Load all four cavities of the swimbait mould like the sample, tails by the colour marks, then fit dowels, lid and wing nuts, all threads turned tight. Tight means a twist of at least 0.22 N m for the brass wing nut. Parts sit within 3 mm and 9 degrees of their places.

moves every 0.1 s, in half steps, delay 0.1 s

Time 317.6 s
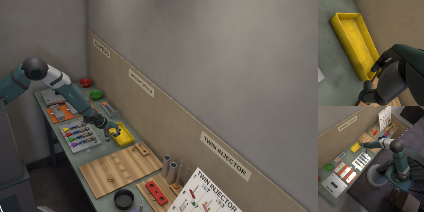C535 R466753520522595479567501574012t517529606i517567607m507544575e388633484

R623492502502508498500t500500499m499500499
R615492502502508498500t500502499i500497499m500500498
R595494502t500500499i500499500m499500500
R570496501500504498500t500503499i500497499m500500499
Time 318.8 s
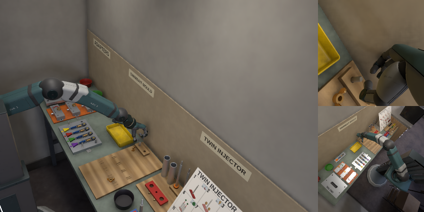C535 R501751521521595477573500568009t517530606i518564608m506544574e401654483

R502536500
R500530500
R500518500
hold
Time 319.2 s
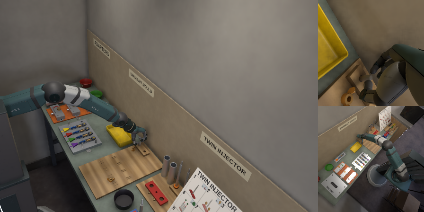C535 R501758521521595477573500568009t517530606i518564608m506544574e403658484

hold
Rt500505500i500495500
R500500500
Ri500495500
Ri501495500
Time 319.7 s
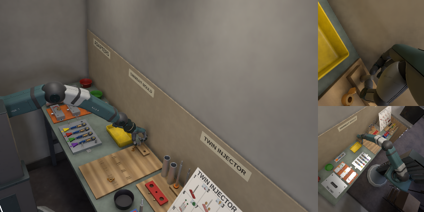C535 R501758521521595477573500568004t517533607i518560608m506544574e403658484

Ri501495500
Rt500498499i500499499
Rt501501498i500498498m500500498
Rt501504497i500497497m500500497
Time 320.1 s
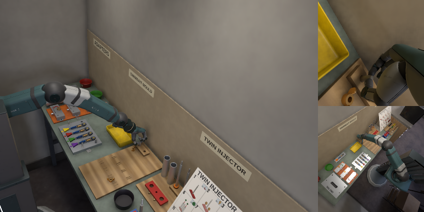C535 R501758521521595477573500568002t517533607i519557608m506544574e403658484

Rt501504498m500500497
Rt500504499i501496499m500500497
Ri501495498m500500497
Rt500504499m500500497
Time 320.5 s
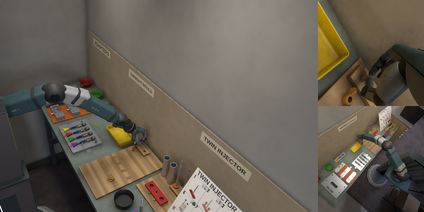C535 R501758521521595477573500568001t518534606i519557608m506544570e403658484

Rm500500497
Ri501495498m500500497
R500494500
R500488500m500500497
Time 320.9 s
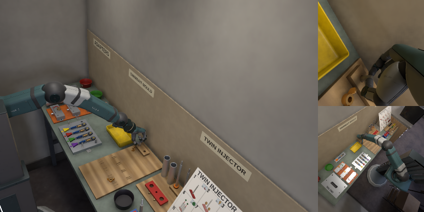C535 R501758521521595477573500568001t518534606i519557608m506544567e403658484

R500484500
R500480500
R500478500t501505498m500501498
R498478500
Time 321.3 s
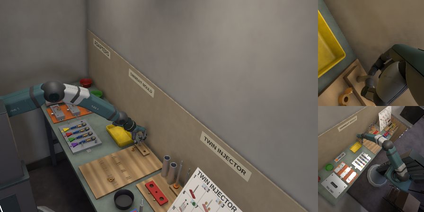C535 R502755521521595477573500568001t518534606i519556608m506544564e402656484

R498478500
R494476501
R470480504500498500500
R442488508500496500500
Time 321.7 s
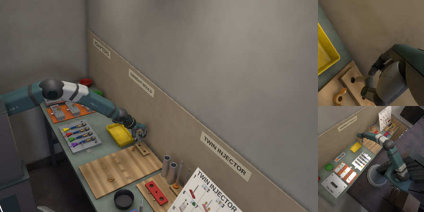C535 R501750521521595478573500568001t518534606i519556608m506545562e401653483

R410494511500492500500
R390500513500490502500
R379502518500490502500
R377502518500488502500
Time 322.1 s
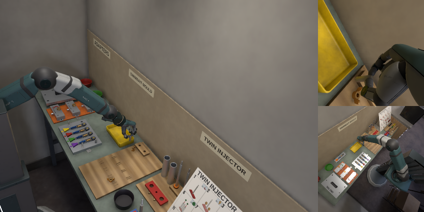C535 R484749523523595479569500572001t518534606i519556608m506545562e393640484

R377502518498488502500
R377502518498486502500
R377504518498486502500
R376504520500484502500
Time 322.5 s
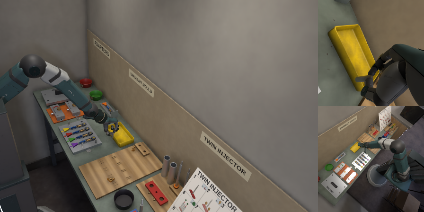C535 R455749527524595481562500579001t518534606i519556608m506545562e380626487

R380504530500482502500
R382504542500480502500
R393504562498476502500
R405504580498474502500
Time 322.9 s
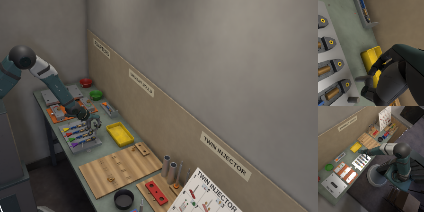C535 R433750533526595484552500585001t518534606i519556608m506545562e373622489

R416504596500474502500
R426506604500474502500
R432506604500476502500
R440508595500480502500
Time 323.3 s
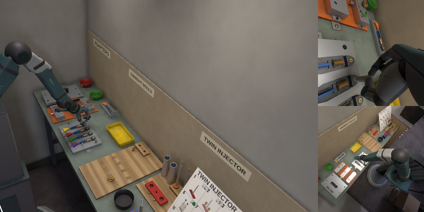C535 R415751554528595489533501594001t518534606i519556608m506545562e365623500

R457518566500486502500
R475526538500492500500
R487520517
hold
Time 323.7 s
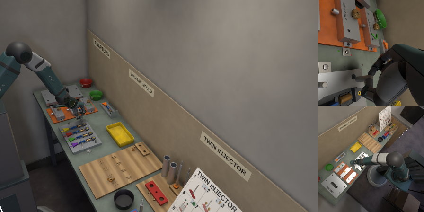C535 R407755565528596491524502597001t518534606i519556608m506545562e363627506

hold
R500500500500500500500t501504498i501494496
R500500502502500500500
R498500500506496491500
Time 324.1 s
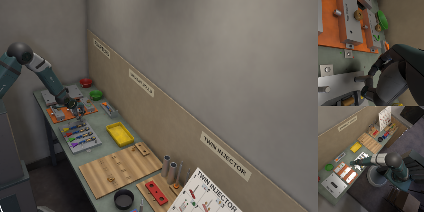C535 R407755566528596492524501597001t518534606i519556608m506545562e363627506

R495498497511490483500
R495498497509492486500
hold
R500500500
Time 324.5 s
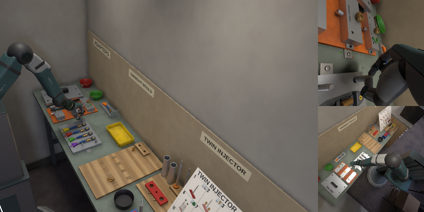C535 R407755566536593498520494598001t518534606i519556608m506545562e363627506

hold
hold
R500500500498498498500
R500502500495496497500
R500506500
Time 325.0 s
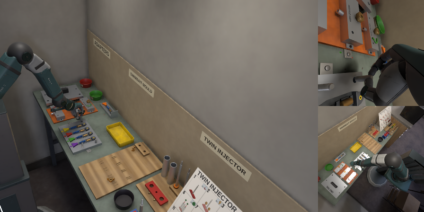C535 R407755566537593498519494598001t518534606i519556608m506545562e363627506

R500508500
R500508500500500500500
R500506500
hold
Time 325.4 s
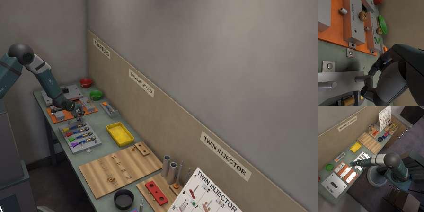C535 R407757566538593498517496598001t518534606i519556608m506545562e364628507

hold
R500494500
R500486500
hold
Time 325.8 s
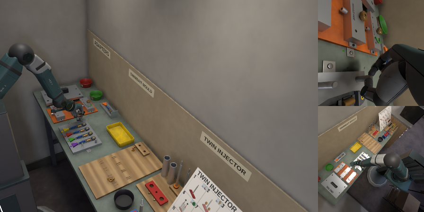C535 R407756566538593497517496598001t519534606i519556608m506545562e364628507

Rt500504499i501496498
Ri500496498
Rt500503499i500497498m500500501
R500498500t500502499i500498499m500500502
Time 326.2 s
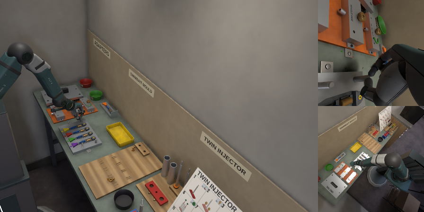C535 R407755566538593498517496598001t518534607i519556608m506545562e363627506

R502492502497504507500m500499504
R504486501497510513500
R502488500t499502499i500498500m500500503
Rt499502499i500498499m500500501
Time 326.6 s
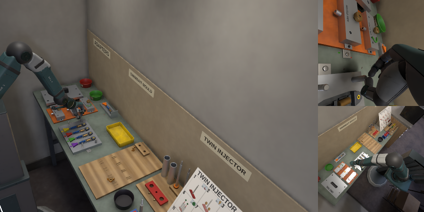C535 R407753566533594495522498598000t519536606i519554607m506544566e363626505

R500500500t499504501i500497501m500500508
Rt500504501
Rt500494501i499510501m500500502
Rt500487500i498516499m500500502
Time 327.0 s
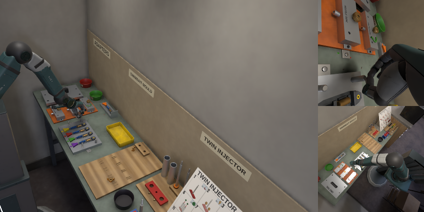C535 R407753566532594495522498598000t518539607i519552608m507543573e363626505

hold
Ri499507500
Rt500498500
hold
Rt499494500i499506500
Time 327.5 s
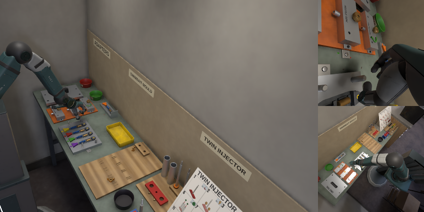C535 R407753566532594495522498598014t518526606i517568608m507543574e363626505

R498502498498500500500t498491500i499509500
R497506497
R495510495
R492514493500500502500t500499500
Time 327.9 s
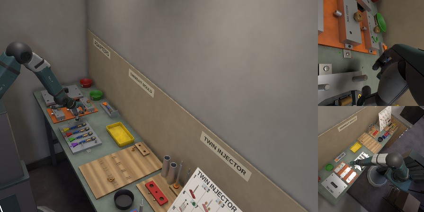C535 R407754565532595494522499598026t516518607i516576608m507543574e363626505

R492516493
R492516491498500502500
R492514493
R495512495
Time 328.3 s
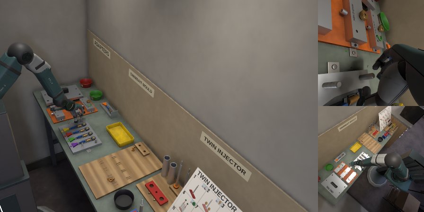C535 R405758564531595493522500598027t516518607i516576608m507543574e363627506

R497514497
R502518500
R504520501
R504522499
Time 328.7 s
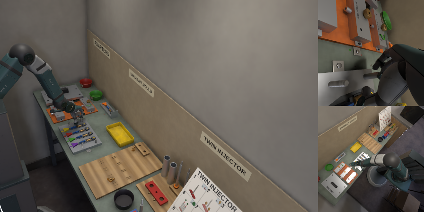C535 R405760564531595494522499598027t516518607i516576608m507543573e365629508

R501528496m499500502
R503530495498502500500
R503530493
R503528493m500500503
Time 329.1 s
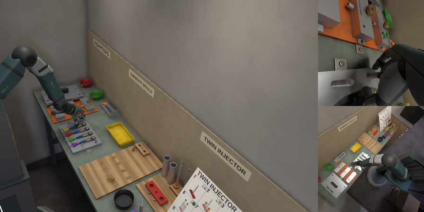C535 R406763564531595494523499597027t516518607i516576608m506543572e366631509

R500530492m500501504
R500528492
hold
Rm500501506
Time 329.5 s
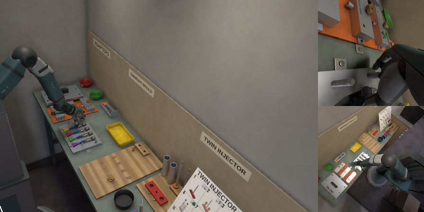C535 R406763564532595495523498597027t516518607i516576608m506544570e366632510

hold
R498522492m500501507
R497508495m500500508
R496494499497500503500t501499500
R498482500m500499507
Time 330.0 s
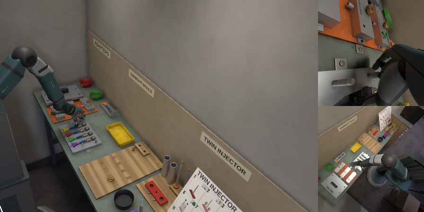C535 R406763563531595494523498597028t516518607i516576608m506544572e366632509

R500476500m500500505
R500482498m500500499
Rt499500500m500500496
Rm500500496
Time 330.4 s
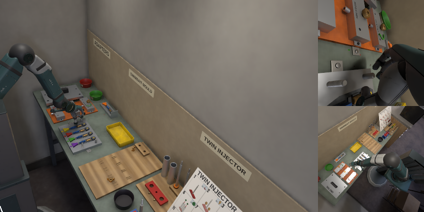C535 R405759563531595493523499597028t517517607i516576608m506544579e364629507

hold
R500492500m500500499
R500474500
R500456500
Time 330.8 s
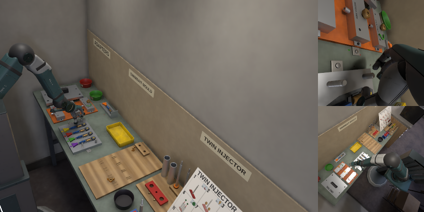C535 R405759563531595493523500597028t516517607i516576608m506544575e364628507

R500450500
R500456500
R500476500
hold
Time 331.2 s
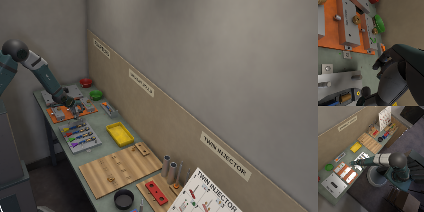C535 R405749563531595493522500597028t516517607i516576608m506544575e360622502

hold
hold
Rt501499503i500502504
Rt502493511i498510513
Rt501484516i498520516
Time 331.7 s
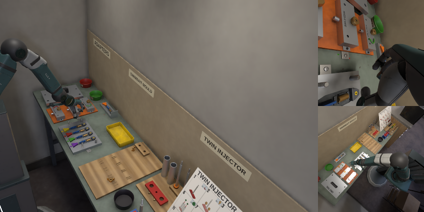C535 R405748563531595493523500597032t517515611i515581614m506544575e360621501

Rt498476513i500521511
Rt500479505i501516502
Rt498487500i501508499
hold
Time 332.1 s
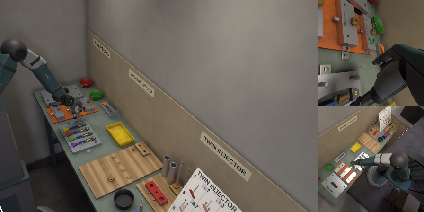C535 R405748563531595493523500597069t516489624i515603625m506544575e360622501

hold
R502498500481484498500
R502496500464466495500
R502494498452450494500
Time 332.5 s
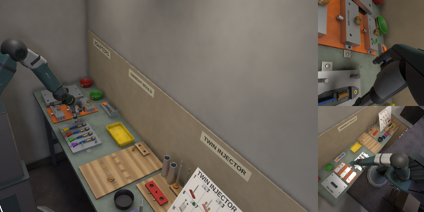C535 R405748563532594487515508599072t515488623i515606624m506544575e360621501

R501496496446438495500
R501494496443432500500
R503494493446430505500
R504494489449428511500
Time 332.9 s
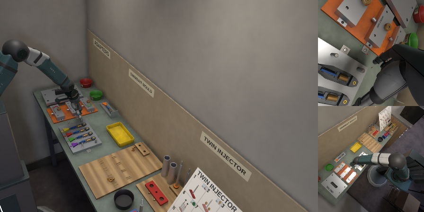C535 R406747561545583469467548581072t515488623i515606624m506544575e361625505

R504492489452426514500
R504492489455426520500
R505492487460428525500
R507492486464428530500
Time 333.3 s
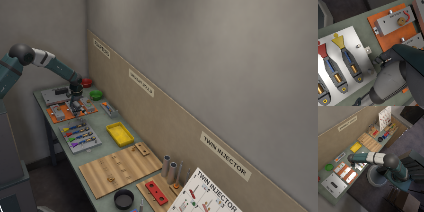C535 R407745559551580469431560540072t515488623i515606624m506544575e363630509

R507490486467430536500
R508490488470432541500
R508490488473434547500
R510490488478438552500
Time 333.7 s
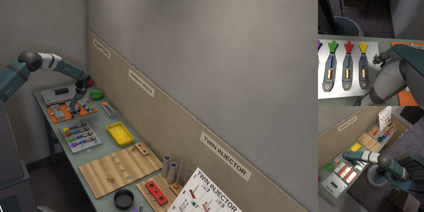C535 R409743556540588476409536480072t515488623i515606624m506544575e370642516

R510492490483444553500
R507494492487458546500
R505496495491470535500
R502498498496484519500
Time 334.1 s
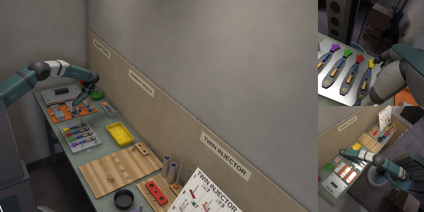C535 R410741554520595477414505450072t515488623i515606624m506544575e374653519

hold
hold
hold
hold
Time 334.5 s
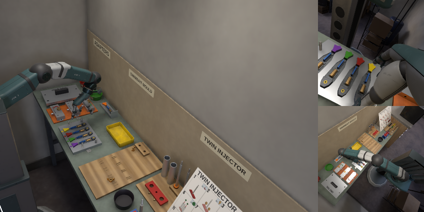C535 R410741554515596477416500446072t515488623i515606624m506544575e375657520

hold
B502500500
B509500500
B520500500
B531500500
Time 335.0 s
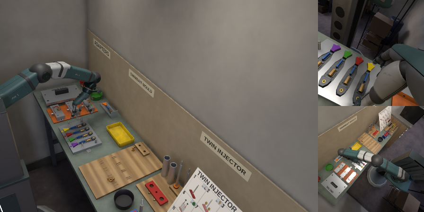C535 R409741556515596477416500446072t515488623i515606624m506544575e375656521

B540500500
B548500500
B555500500
B561500500
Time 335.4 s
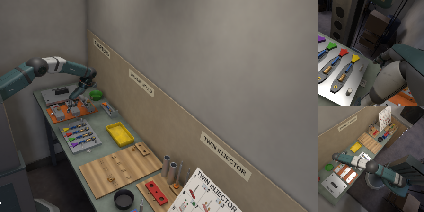C535 R397741573515596477416500446072t515488623i515606624m506544575e362656539

B566500501
B569500501
B570500501
B569500500
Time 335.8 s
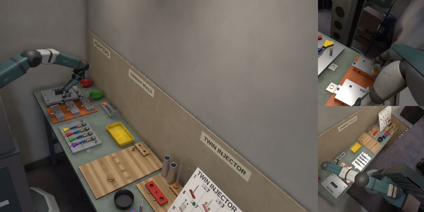C535 R382741594515596477416500446072t515488623i515606624m506544575e350656556

B567500500
B564500500
B559500500
B552500500
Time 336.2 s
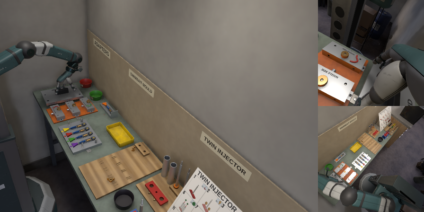C535 R364741619516596477416500446072t515488623i515606624m506544575e330656584

B544500500
B534500500
B524500500
R502498498 B514500501
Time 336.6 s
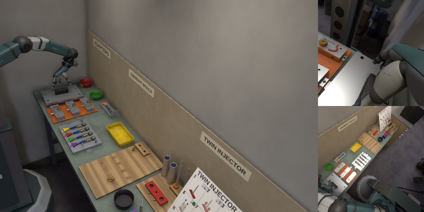C535 R355741632516596477416500446072t515488623i515606624m506544575e321656597

hold
hold
hold
hold
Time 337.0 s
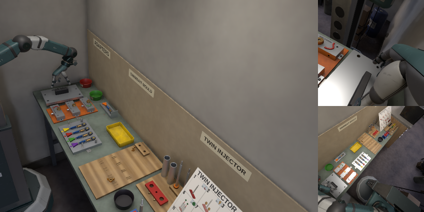C535 R355741633516596477416500446072t515488623i515606624m506544575e320656598

hold
R501522504
R501544506
R501552506498502498500
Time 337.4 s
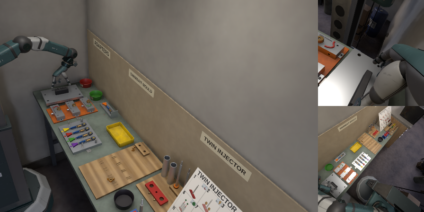C535 R355746633516596477416500446072t515488623i515606624m506544575e320660599

R500544502
R500526500500500500500
hold
hold
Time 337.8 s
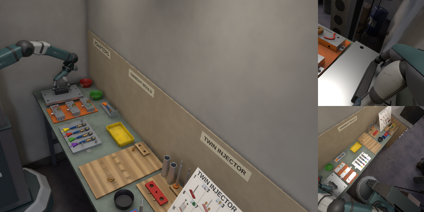C535 R355752634516596476416500446072t515488623i515606624m506544575e321665600

Rt500510502i500495502
hold
Rt500508501i501500500
Rt500499500i500499500
Rt500517502i500482504m500500498
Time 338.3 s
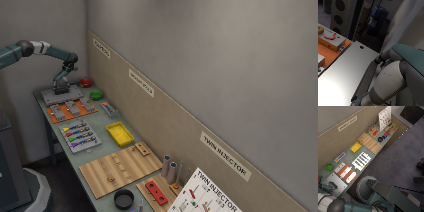C535 R355752634516596476416500446063t515496624i515604624m506544575e321664600

Rt502536500i501462504m500500497
Rt503551495i503450499m500500497
Rm500500497
Rt503551493i502451498m500500497
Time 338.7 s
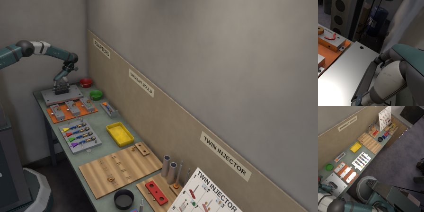C535 R355752634515596475416500446057t515499625i516598626m506544572e321665600

Rt503550493m500500497
Rm500500497
hold
Rt504550493m500500497
hold
R498498502m500500497
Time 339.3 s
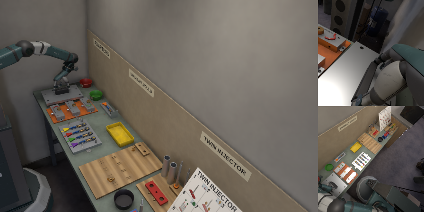C535 R355752633515596475416499446057t515498625i515598626m506544567e321665600

R498494502
R498488502
R498482502m500501498
R498472500
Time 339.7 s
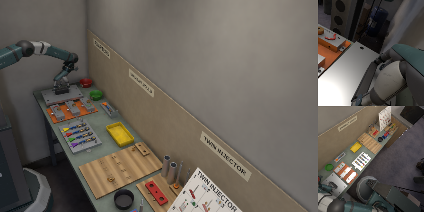C535 R355751634515596475416499446057t514499625i514598626m506544564e321665600

R498464500
R498456498
R498438500
R498420500500502498500
